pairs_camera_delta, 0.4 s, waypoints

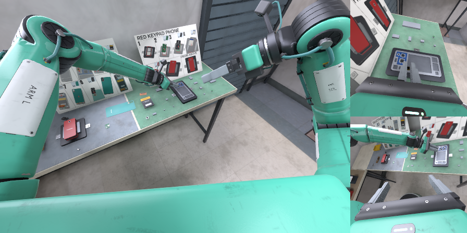R 123 -126 381, -68 17 72, 62 -38 68, 110. L 3 -197 779, 71 7 70, 47 70 -54, 9. Base. Camera 1387, 0 -61 -79

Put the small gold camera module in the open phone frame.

R: position x=+0 y=+0 z=+0 rotation rx=+0.1 ry=+0.0 rz=+0.0 | L: position x=-10 y=-7 z=+21 rotation rx=+0.1 ry=-0.2 rz=-0.3 grip=-1 | base forward=+0 left=+0 turn_left=+0.0
